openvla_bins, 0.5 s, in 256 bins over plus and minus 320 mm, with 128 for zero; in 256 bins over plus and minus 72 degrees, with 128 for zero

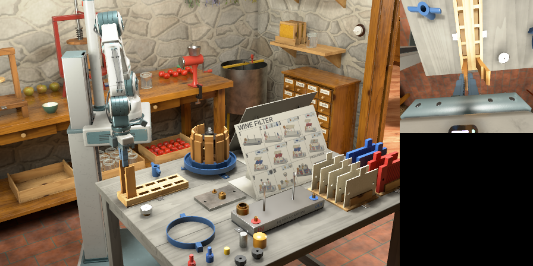R -285 111 1732, 2 93 37, 54 30 -78, 7. Base. Camera 882, -2 -93 -37

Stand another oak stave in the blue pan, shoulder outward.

138 97 127 128 133 130 0 128 128 128
